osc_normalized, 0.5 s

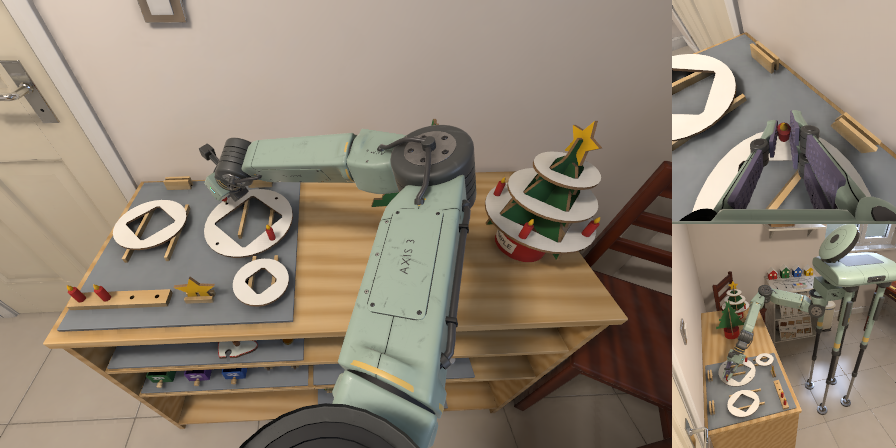R 873 254 73, 55 42 -72, 70 -71 11, 15. Base. Head -3 46. Camera 237 -4 595, 70 -3 -72, -5 -100 0

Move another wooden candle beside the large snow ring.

[-0.006, -0.001, -0.047, -0.015, -0.013, 0.000, 0.85, 0.000, 0.000, 0.000, 0.000, 0.000]
